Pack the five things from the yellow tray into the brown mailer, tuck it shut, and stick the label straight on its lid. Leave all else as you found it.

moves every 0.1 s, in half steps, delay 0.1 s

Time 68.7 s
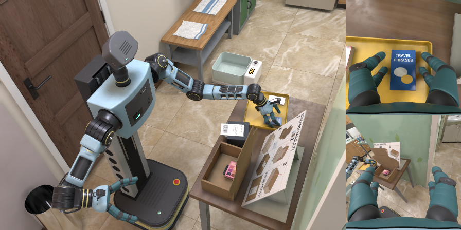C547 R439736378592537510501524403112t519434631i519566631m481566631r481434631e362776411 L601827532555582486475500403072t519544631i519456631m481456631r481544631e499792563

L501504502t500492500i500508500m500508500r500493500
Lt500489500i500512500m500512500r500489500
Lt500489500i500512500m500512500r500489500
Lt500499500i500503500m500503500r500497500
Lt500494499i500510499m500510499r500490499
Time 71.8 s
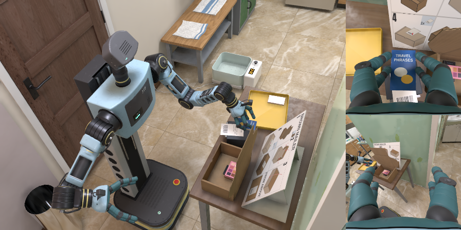C547 R439736378592537510501524403112t519434631i519566631m481566631r481434631e362776411 L558795501554582480465501406046t519531631i519469631m481466631r481534631e488800554

L422506385500510500500r500480496e484496442
L431512380500510500500m500521495e485490439
L444520375498510501500r500479495e488486436
L457528371498512501500m500522495r500478495e488480434
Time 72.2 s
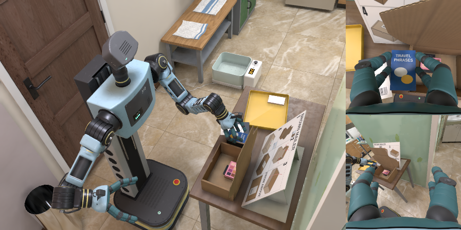C547 R439736378592537510501524403112t519434631i519566631m481566631r481434631e362776411 L544795482553582478460501408046t519531631i519469631m481466631r481534631e485799545

L471534368498512501500e492474433
L482534381498512501500m500523495r500477495
L489524419
Lm500524494r500476494
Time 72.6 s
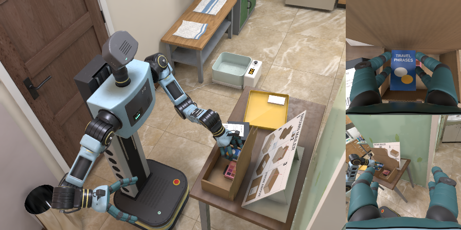C547 R439736378592537510501524403112t519434631i519566631m481566631r481434631e362776411 L539800460551582475455501411046t519531631i519469631m481466631r481534631e484795534

hold
Lm500525494r500475494
Lm500526493
Lr500474493
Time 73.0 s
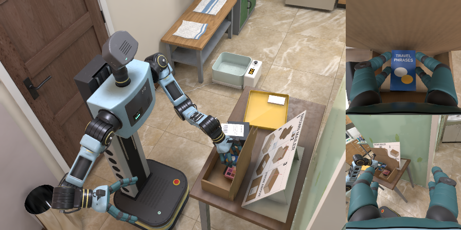C547 R439736378592537510501524403112t519434631i519566631m481566631r481434631e362776411 L538802455551582473453500412046t519531631i519469631m481466631r481534631e483794531

Lm500527493r500473493
hold
L501500504r500472492
Lm500528492
Lr500471492
Lm500529492
Lr500470491
Lm500530491
L499502503r500469491
L499524503m500531491
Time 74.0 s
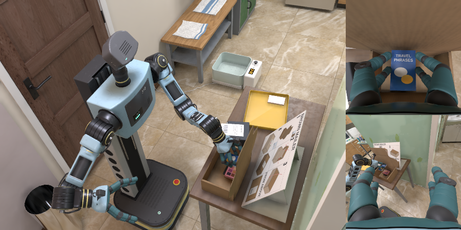C547 R439736378592537510501524403112t519434631i519566631m481566631r481434631e362776411 L538802455551582473453500412046t519531631i519469631m481466631r481534631e483794531

L499556503
L499576503m500532490r500468490
L499580503
L499570503m500533490r500467490
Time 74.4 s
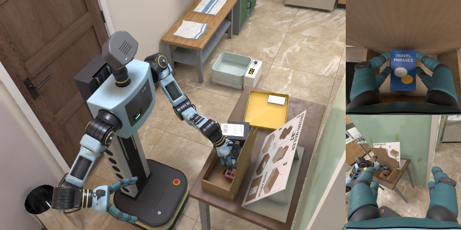C547 R439736378592537510501524403112t519434631i519566631m481566631r481434631e362776411 L538810455551582473453500412046t519531631i519469631m481466631r481534631e482796533

L499558503
L499542503m500534489r500466489
hold
Lr500465489
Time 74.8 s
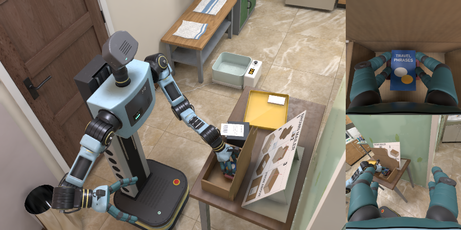C547 R439736378592537510501524403112t519434631i519566631m481566631r481434631e362776411 L538819455551582473453500412046t519531631i519469631m481466631r481534631e479798535

Lm500535488r500465488
Lr500464488
Lm500536488
Lt500513500i500490500m500502499r500497499
Lt500515500m500490500r500510500
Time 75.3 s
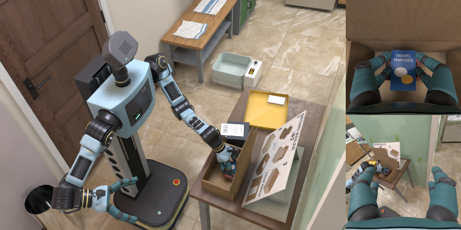C547 R439736378592537510501524403112t519434631i519566631m481566631r481434631e362776411 L538820455551582473453500412047t519531631i519469631m481466631r481534631e479799536

Li500490500
Li500492500m500490500r500510500
Li500494500m500491499r500509499
Lm500496500r500504500
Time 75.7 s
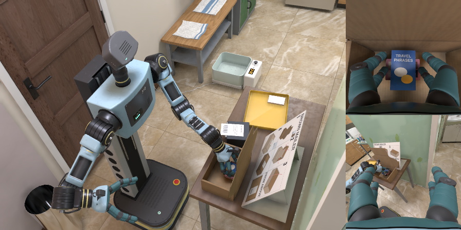C547 R439736378592537510501524403112t519434631i519566631m481566631r481434631e362776411 L538820455551582473453500412072t519546631i519457631m481456631r481544631e479799536

Lm500499500
Lr500499500
Li500499500
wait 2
L497478503t500499500m500501500
L494454506e511492496
L492430520e516492499
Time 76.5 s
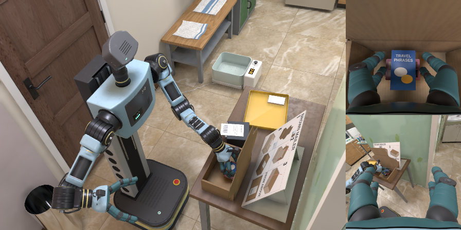C547 R439736378592537510501524403112t519434631i519566631m481566631r481434631e362776411 L538818455551582473453500412075t519546631i519455631m481454631r481546631e479798535

L497420533m500501500
L506418555
L518424576500498500500
L533438596
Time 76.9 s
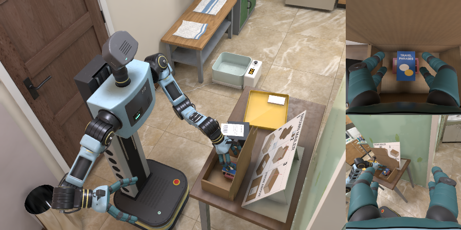C547 R439736378592537511501524403112t519434631i519566631m481566631r481434631e362776411 L538805461551582473453499412074t519545631i519455631m481455631r481546631e482798537

L548452613
L559466621502496499500e529504560
L567474627
L572482628502496499500
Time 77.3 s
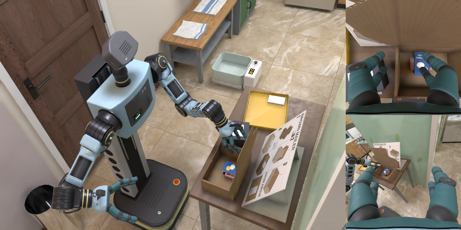C547 R439736378592537511501524403112t519434631i519566631m481566631r481434631e362776411 L544797476551582473454499411074t519545631i519455631m481455631r481546631e485799543

L574486627
L575490624502496499500
L577492624502496499500
L577496624e523490562
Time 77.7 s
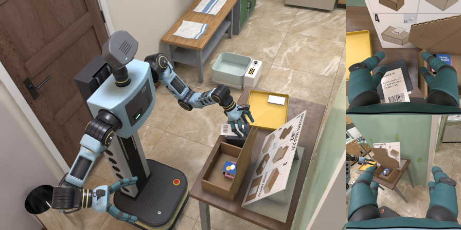C547 R439736378592537511501524403112t519434631i519566631m481566631r481434631e362776411 L558794499551582474455500411074t519545631i519455631m481455631r481546631e490799556

L579500623500496500500e524488562
L579502623500496500500
L580506620500496500500
L580510620502496499500
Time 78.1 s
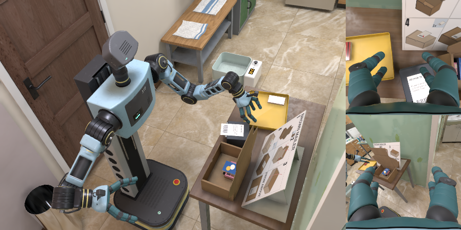C547 R439736378592537510501524403112t519434631i519566631m481566631r481434631e362776411 L570794517551582475457499410074t519545631i519455631m481455631r481546631e492798564

L580512621501496497500
L581516618501494497500
L583522617
L582528614499494498500
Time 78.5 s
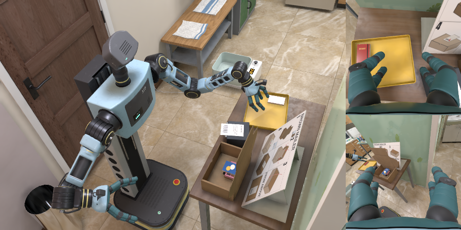C547 R439736378592537510501524403112t519434631i519566631m481566631r481434631e362776411 L583796536552582476458500409074t519545631i519455631m481455631r481546631e496794571

L584534613
L582542609502494499500
L583550605
L581562599501494497500
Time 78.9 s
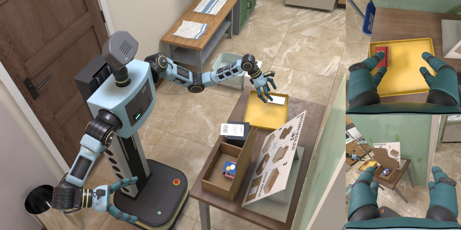C547 R439736378592537510501524403112t519434631i519566631m481566631r481434631e362776411 L597801555552582477460499408074t519545631i519455631m481455631r481546631e500789576

L576566590
L553550562501496497500
L529528534
L508512512
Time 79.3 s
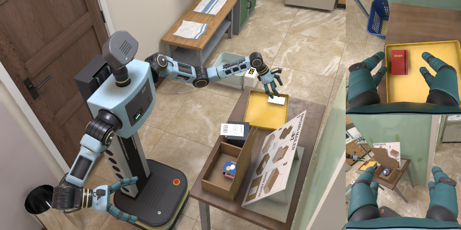C547 R439736378592537510501524403112t519434631i519566631m481566631r481434631e362776411 L610810569552582478462499407074t519545631i519454631m481455631r481546631e506782578

hold
hold
hold
hold
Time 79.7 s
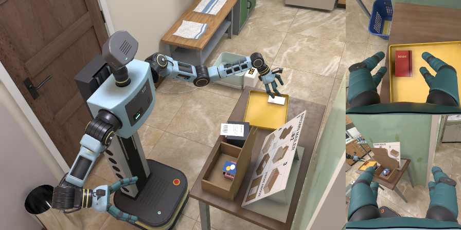C547 R439736378592537510501524403112t519434631i519566631m481566631r481434631e362776411 L611811571553582479463500407074t519545631i519454631m481455631r481546631e507781578

hold
L499502498
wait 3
L504524486t500499500i500501500m500501500r500499500
L508546474
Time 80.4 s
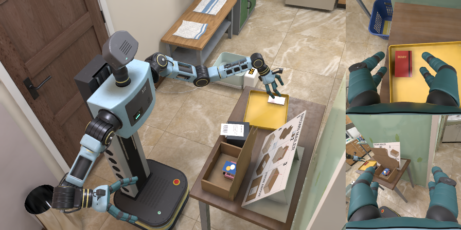C547 R439736378592537510501524403112t519434631i519566631m481566631r481434631e362776411 L611812571553582479463500407074t519545631i519454631m481455631r481546631e507781578

L510562467
L509562471i500501500r500499500
L506556481
L501546491
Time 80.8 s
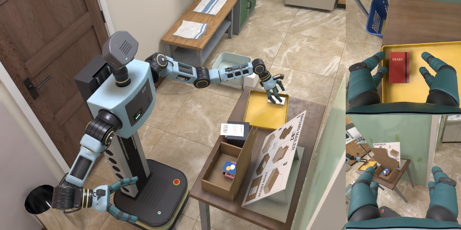C547 R439736378592537510501524403112t519434631i519566631m481566631r481434631e362776411 L613820566553582479463500407073t519544631i519455631m481455631r481545631e507781575

L499530496
L497516497
L494506489
L491504480m500501500
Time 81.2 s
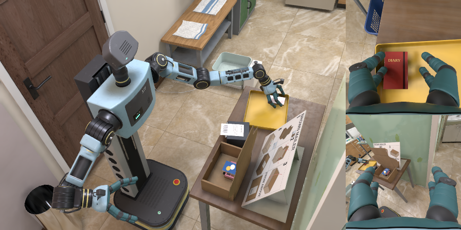C547 R439736378592537510501524403112t519434631i519566631m481566631r481434631e362776411 L613825565553582479463500407073t519544631i519455631m481455631r481545631e507782574

L488504472
L488504470m500503500
L490504478
L494504487m500504501
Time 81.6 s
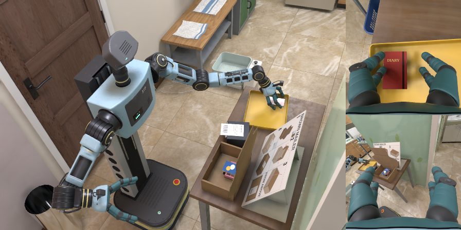C547 R439736378592537510501524403112t519434631i519566631m481566631r481434631e362776411 L612825561553582480463501407073t519544631i519455631m481454631r481545631e506784573

hold
Lm500504501
hold
Lm500504500
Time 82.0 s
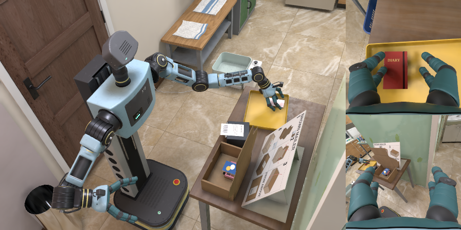C547 R439736378592537510501524403112t519434631i519566631m481566631r481434631e362776411 L611825559554582480463501407073t519544631i519455631m481455631r481545631e505785572

L498500501
L498490501
L503484509498498501500
L510482528498494501500
L512490536m500499500
